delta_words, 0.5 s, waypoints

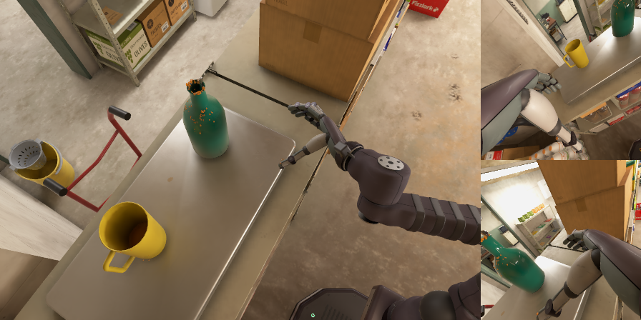R 85 661 367, -84 50 20, 23 0 97, 114, tips 15 -37 130, 21 121 134, 4 121 133, -13 122 129, -29 123 110. L -20 536 -164, 0 100 0, 86 0 -51, 114, tips 15 24 137, 21 -109 141, 4 -109 140, -13 -110 136, -28 -111 118. Camera 2123, -4 91 42, 100 4 0

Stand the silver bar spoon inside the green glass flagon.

done
